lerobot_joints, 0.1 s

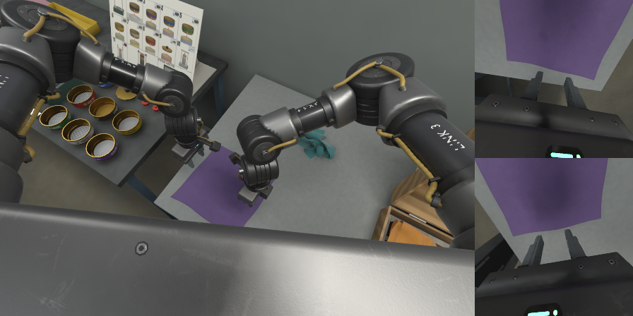R joints 75 -2 -116 108 -71 -22 138, 328 -22 104, 0 0 -100, 88 -48 0, 43. L joints 83 21 -123 104 -57 -15 52, 437 178 103, 0 0 -100, -88 48 0, 43. Torso joints 935. Base. Head 6 63. Camera 113 6 771, 45 5 -89, 10 -100 0
{"right_j1.pos": 74.6, "right_j2.pos": -2.2, "right_j3.pos": -115.7, "right_j4.pos": 107.8, "right_j5.pos": -70.6, "right_j6.pos": -22.1, "right_j7.pos": 138.3, "right_grip.pos": 39, "left_j1.pos": 82.8, "left_j2.pos": 21.2, "left_j3.pos": -123.1, "left_j4.pos": 104.2, "left_j5.pos": -56.5, "left_j6.pos": -14.8, "left_j7.pos": 52.1, "left_grip.pos": 39, "t1.pos": 935.1, "forward.pos": 0.0, "left.pos": 0.0, "turn_left.pos": 0.0, "pan.pos": 5.7, "tilt.pos": 62.9}

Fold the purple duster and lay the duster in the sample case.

{"right_j1.pos": 70.9, "right_j2.pos": -2.3, "right_j3.pos": -117.6, "right_j4.pos": 102.8, "right_j5.pos": -67.9, "right_j6.pos": -24.4, "right_j7.pos": 133.2, "right_grip.pos": 39, "left_j1.pos": 78.9, "left_j2.pos": 20.5, "left_j3.pos": -123.9, "left_j4.pos": 100.3, "left_j5.pos": -54.2, "left_j6.pos": -16.6, "left_j7.pos": 49.2, "left_grip.pos": 39, "t1.pos": 935.0, "forward.pos": 0.0, "left.pos": 0.0, "turn_left.pos": 0.0, "pan.pos": 5.6, "tilt.pos": 62.9}
